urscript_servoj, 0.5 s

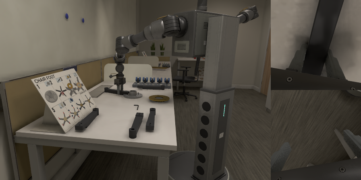R joints 26 115 -39 119 -69 14 108, 258 -608 309, 0 0 -100, 0 100 0, 110. L joints 73 23 -108 55 -61 1 -30, 600 296 20, 1 0 -100, 43 -90 0, 37. Torso joints 794. Base. Camera -790 1123 429, 79 -56 -24, -58 -82 0
servoj([0.4469, 2.0028, -0.6892, 2.0844, -1.2034, 0.2400, 1.8931]) # right
rq_move(0) # right
servoj([1.2791, 0.4069, -1.8843, 0.9590, -1.0641, 0.0107, -0.5280]) # left
rq_move(169) # left
set_torso([0.794])
set_base([0.000, 0.000, 0.0000])

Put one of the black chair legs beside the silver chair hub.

servoj([0.4475, 2.0034, -0.6902, 2.0844, -1.2029, 0.2403, 1.8925]) # right
servoj([1.2771, 0.4066, -1.8836, 0.9508, -1.0635, 0.0218, -0.5351]) # left
rq_move(139) # left
set_base([0.000, 0.000, 0.0001])
